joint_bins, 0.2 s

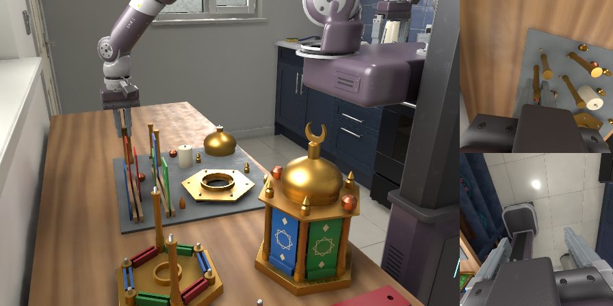R joints 13 3 16 126 0 34 -13, 331 -247 328, 0 0 -100, 0 -100 0, 94. L joints 49 69 10 56 0 44 -50, 408 587 119, 0 0 -100, -2 -100 0, 14. Torso joints 858. Base. Camera -602 691 464, 85 -36 -39, -39 -92 0

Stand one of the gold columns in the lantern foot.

128 128 128 128 128 128 128 255 128 101 134 151 128 126 128 0 128 128 128 128
